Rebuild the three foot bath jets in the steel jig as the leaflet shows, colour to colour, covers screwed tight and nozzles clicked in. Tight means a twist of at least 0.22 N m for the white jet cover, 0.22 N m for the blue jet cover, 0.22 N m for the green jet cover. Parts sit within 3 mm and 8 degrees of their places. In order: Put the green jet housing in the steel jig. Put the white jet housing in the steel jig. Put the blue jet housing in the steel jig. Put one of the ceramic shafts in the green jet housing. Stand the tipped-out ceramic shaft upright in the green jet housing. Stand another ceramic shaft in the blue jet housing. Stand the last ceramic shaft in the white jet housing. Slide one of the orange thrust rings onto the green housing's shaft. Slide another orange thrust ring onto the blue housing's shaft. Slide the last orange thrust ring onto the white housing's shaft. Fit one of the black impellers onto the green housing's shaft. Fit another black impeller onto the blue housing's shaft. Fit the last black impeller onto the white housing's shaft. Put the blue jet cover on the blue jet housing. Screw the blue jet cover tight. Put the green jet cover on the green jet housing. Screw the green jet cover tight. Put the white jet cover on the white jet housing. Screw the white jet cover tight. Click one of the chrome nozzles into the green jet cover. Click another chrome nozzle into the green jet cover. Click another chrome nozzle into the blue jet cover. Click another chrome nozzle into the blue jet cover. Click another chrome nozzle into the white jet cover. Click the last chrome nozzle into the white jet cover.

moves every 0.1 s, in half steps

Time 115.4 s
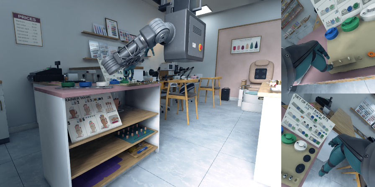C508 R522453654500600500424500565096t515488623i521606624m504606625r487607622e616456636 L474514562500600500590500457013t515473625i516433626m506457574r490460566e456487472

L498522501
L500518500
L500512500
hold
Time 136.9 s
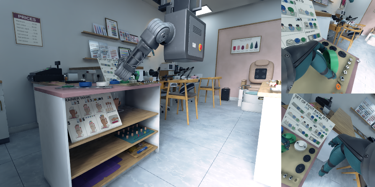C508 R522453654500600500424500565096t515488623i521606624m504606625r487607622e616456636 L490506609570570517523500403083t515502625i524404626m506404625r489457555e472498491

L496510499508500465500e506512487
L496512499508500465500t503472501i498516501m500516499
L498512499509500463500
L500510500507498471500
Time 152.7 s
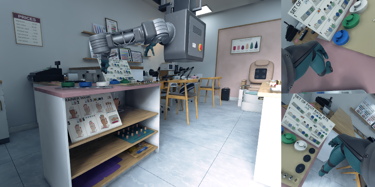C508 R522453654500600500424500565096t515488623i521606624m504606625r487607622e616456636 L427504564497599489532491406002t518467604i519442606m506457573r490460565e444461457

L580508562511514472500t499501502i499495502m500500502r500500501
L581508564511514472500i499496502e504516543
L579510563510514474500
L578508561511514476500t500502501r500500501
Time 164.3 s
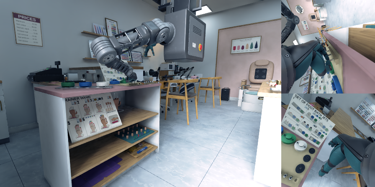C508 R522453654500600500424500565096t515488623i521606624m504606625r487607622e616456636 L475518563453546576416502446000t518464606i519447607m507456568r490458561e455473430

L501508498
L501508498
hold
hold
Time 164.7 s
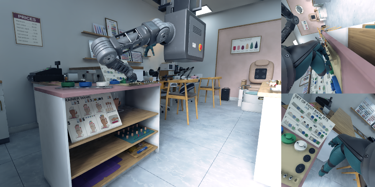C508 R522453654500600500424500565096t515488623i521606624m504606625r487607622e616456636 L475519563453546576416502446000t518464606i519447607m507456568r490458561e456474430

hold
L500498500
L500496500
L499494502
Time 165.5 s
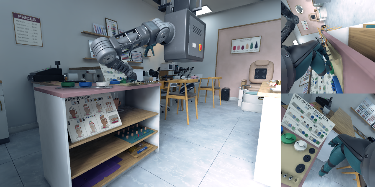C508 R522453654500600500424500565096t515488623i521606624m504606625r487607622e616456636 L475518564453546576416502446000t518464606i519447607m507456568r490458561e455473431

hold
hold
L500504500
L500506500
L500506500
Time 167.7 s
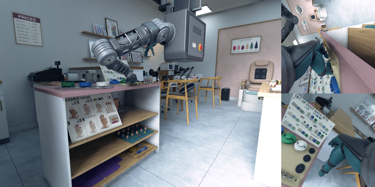C508 R522453654500600500424500565096t515488623i521606624m504606625r487607622e616456636 L475521564453546576416502446008t518470606i518437608m507457570r490459562e456475431

Li499498500r500501504
L500492500m500500503
L500480500
L500470500t499500500
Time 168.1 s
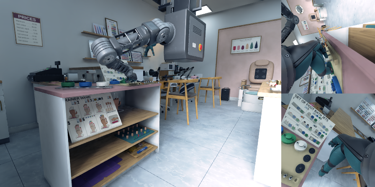C508 R522453654500600500424500565096t515488623i521606624m504606625r487607622e616456636 L475518564453546576416502446009t518470606i518436608m507457574r490460566e455474431

L500460500
L500458500
L498466499
L500480500
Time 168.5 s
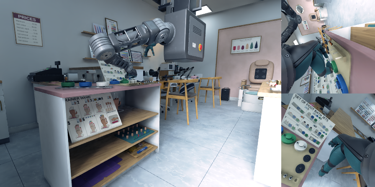C508 R522453654500600500424500565096t515488623i521606624m504606625r487607622e616456636 L475511564453546575416502446009t517470606i518436608m507457574r490460566e453469431

L500492500
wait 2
Lt500501501i499499502
Lt501506509i498491511
Lt502519517i497475517
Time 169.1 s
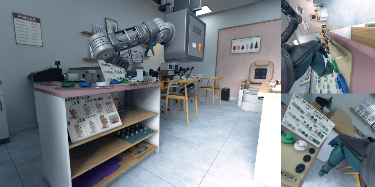C508 R522453654500600500424500565096t515488623i521606624m504606625r487607622e616456636 L475510564453546575416502446011t517471608i517434612m507457574r490460566e453468431

Lt501531517i498466514
Lt499531509i500472505
Lt497524500
Lt497513498i501494498
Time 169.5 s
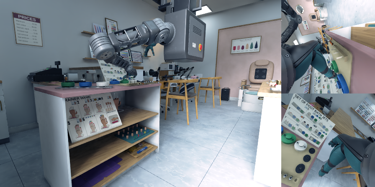C508 R522453654500600500424500565096t515488623i521606624m504606625r487607622e616456636 L475510564453546575416502446062t517506624i515400626m507457574r490460566e453468431

Li500494498
hold
L500494500t500484501i500510500
L500482500498498499500t500489502i500512501
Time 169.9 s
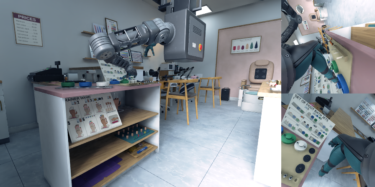C508 R522453654500600500424500565096t515488623i521606624m504606625r487607622e616456636 L475510564453546575416502446070t515512623i515397625m507457574r490460566e453468431

L500478500495494494500t500486500i500512500
L499482502492486485500t500490500i500510500
L501490502488480478500t500490500i500511500
L502494501487478475500t500488500i500512500
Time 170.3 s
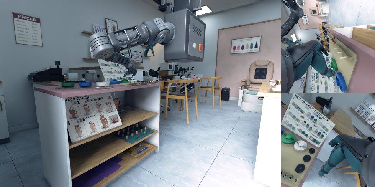C508 R522453654500600500424500565096t515488623i521606624m504606625r487607622e616456636 L475506564451555568421506438042t515493625i515416626m507457574r490460566e452468432

L501496498487478475500t500489500i500511500
L499498498487478475500t500490500i500512500
L498498499487478475500t500491500i500511500
L499498502487480475500t500491500i500506500
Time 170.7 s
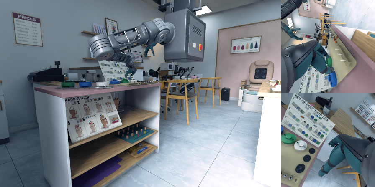C508 R522453654500600500424500565096t515488623i521606624m504606625r487607622e616456636 L475506563453570553435513425022t515480625i515430626m507457574r490460566e452469435

L499498502486480477500t500499499i500504499
L498500499486478477500t500496499i501507499m500500498r500500498
L498500499487478475500t500499500i500502500m499500500r500500501
L498498501487478475500t500494499i500504499m500500499r500500499e492498520
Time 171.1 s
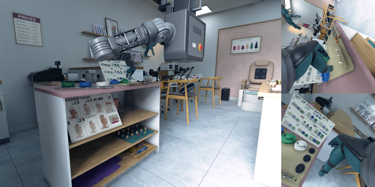C508 R522453654500600500424500565096t515488623i521606624m504606625r487607622e616456636 L475506562460583538450515415014t515476624i516437625m506457573r490460565e451470440

L498498501486478477500t499498500i499497500m500500501r500500501
L498500499486478477500t499498500
L498500499487478475500r500500501
L498502499487480475500
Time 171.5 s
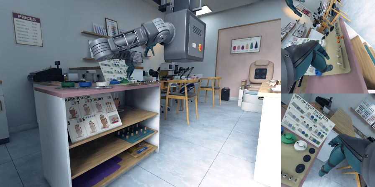C508 R522453654500600500424500565096t515488623i521606624m504606625r487607622e616456636 L475507562471593523468513406013t515473624i515434625m507457574r490460566e449471444

L496500501486480477500
L496502501486478477500
L498502501487478475500
L496502499487478475500
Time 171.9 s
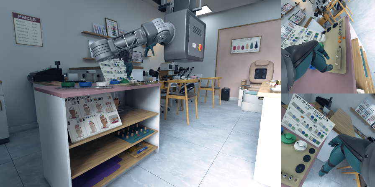C508 R522453654500600500424500565096t515488623i521606624m504606625r487607622e616456636 L474507561486599509485507401012t515473624i515434625m507457574r490460566e449471448

L496504499488480478500
L496510499491484483500
L498516499493488488500
L500518500
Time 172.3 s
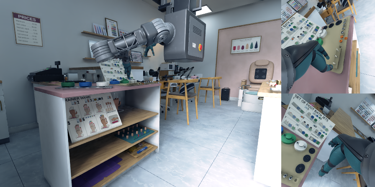C508 R522453654500600500424500565096t515488623i521606624m504606625r487607622e616456636 L474509561499600501499501400012t515473624i515434625m507457574r490460566e449472450

L502514501
L500506500
hold
hold
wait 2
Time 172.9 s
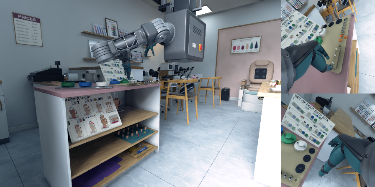C508 R522453654500600500424500565096t515488623i521606624m504606625r487607622e616456636 L474511561500600500499500400012t515473624i515434625m507457574r490460566e449473450

L503506505
L504514507
L505520506
L501524502
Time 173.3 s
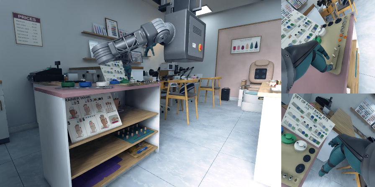C508 R522453654500600500424500565096t515488623i521606624m504606625r487607622e616456636 L475514562500600500499500400012t515473624i515434625m507457574r490460566e449474451

L500522500
L500514500
L500506500
hold
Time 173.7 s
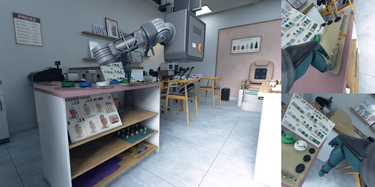C508 R522453654500600500424500565096t515488623i521606624m504606625r487607622e616456636 L475517562500600500499500400012t515473624i515434625m507457574r490460566e450476451

L500500500
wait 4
L499502502t500495500i500504500
L501502502
L501502502
Lt500496500i500504500
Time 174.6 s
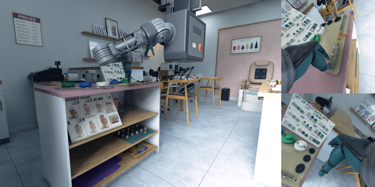C508 R522453654500600500424500565096t515488623i521606624m504606625r487607622e616456636 L475517562500600500499500400006t515468624i515438625m507457574r490460566e450476451

Lt500497500i500504500
Lt500496500
Lt500496500i500504500
Lt500496500i500504500
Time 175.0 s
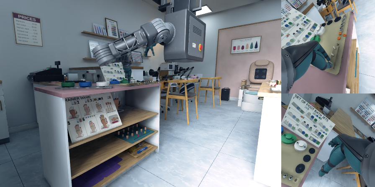C508 R522453654500600500424500565096t515488623i521606624m504606625r487607622e616456636 L475517562500600500499500400000t515464624i516442625m507457574r490460566e450476451

Lt500496500i500504500
Lt500496500i501505500
Lt500498499i500502499
Lt501496498i501505498m500500498r500500498
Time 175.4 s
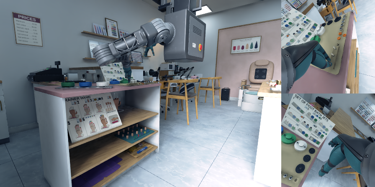C508 R522453654500600500424500565096t515488623i521606624m504606625r487607622e616456636 L475517563500600500499500400000t515462625i516444626m507457574r490460566e450476451

Lm500500497r500500497
Lt501494499i501506499m500500497
L500498500m500500497r500500497
L500486500t500494499m500500497r500500497
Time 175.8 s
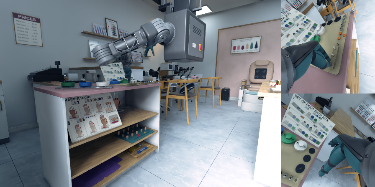C508 R522453654500600500424500565096t515488623i521606624m504606625r487607622e616456636 L475517562500600500499500400000t515462625i516445626m507457571r490460563e450476451

L500472500i501506498m500500497
L500454500e490478505
L494442498498498499500m500499499r500499499
L466442488498494499500t501495498i501505498
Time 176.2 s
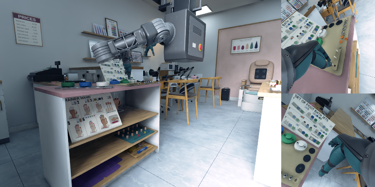C508 R522453654500600500424500564096t515488623i521606624m504606625r487607622e616456636 L474508562500600500500500400000t515462625i516445626m507456568r490459560e448472452

L439450475500488500500
L417464463500484500500
L408478460500482500500
L401488460500480500500
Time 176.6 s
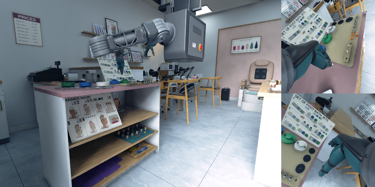C508 R522453654500600500424500564096t515488623i521606624m504606625r487607622e616456636 L458500555499600500511500401000t515462624i517445626m507456568r490459560e448466443

L401494460500478500500
L401496460500476500500
L401496460500474500500
L401496460500474500500e505476468
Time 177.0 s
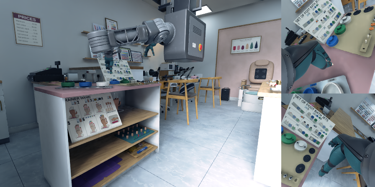C508 R522453654500600500424500564096t515488623i521606624m504606625r487607622e616456636 L436499547500600500528500404000t515462624i517445626m507456568r490459560e450462434

L401496460500472500500e504482478
L402494458499472502500e505490483
L402496458499472502500e503492489
L401496460500474500500e499488496
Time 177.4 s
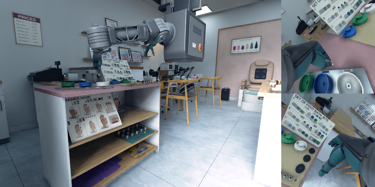C508 R522453654500600500424500564096t515488623i521606624m504606625r487607622e616456636 L415498538500600500548500412000t515462624i517445626m507456568r490459560e450459430

L401496460500474500500e498492501
L401496460499474502500
L403498460499476502500
L405498461500478500500
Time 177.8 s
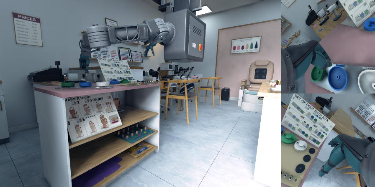C508 R522453654500600500424500565096t515488623i521606624m504606625r487607622e616456636 L393497529500600500564500423000t515462624i517445626m507456568r490459560e450458431

L405500461500480500500
L411504463499482502500
L422508468499484502500t501494499
L435516472499488502500
